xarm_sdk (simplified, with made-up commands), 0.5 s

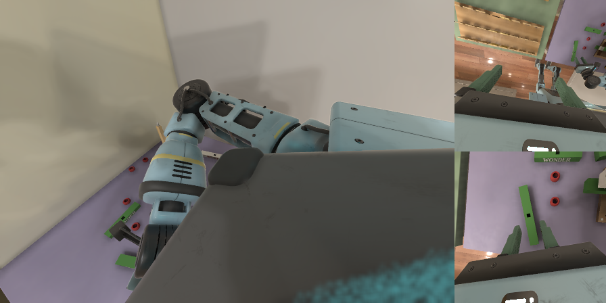R 364 -50 86, 45 15 -88, 31 -95 0, 38. L 372 344 548, 0 0 -100, 0 -100 0, 110. Base. Head -63 45. Camera 152 -72 550, 32 -63 -71, -89 -46 0
right.set_servo_cartesian([363.8, -50.5, 86.4, -179.8, -28.1, 17.9])
right.set_gripper_position(295)
left.set_servo_cartesian([371.9, 344.4, 547.6, 180.0, -0.1, 0.1])
left.set_gripper_position(850)
base.move(0.0, 0.0, 0.0)
head.move(-62.7, 44.9)

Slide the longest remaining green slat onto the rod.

right.set_servo_cartesian([357.7, -49.0, 67.8, -179.8, -28.0, 17.6])
left.set_servo_cartesian([371.8, 344.0, 548.0, 180.0, -0.1, 0.1])
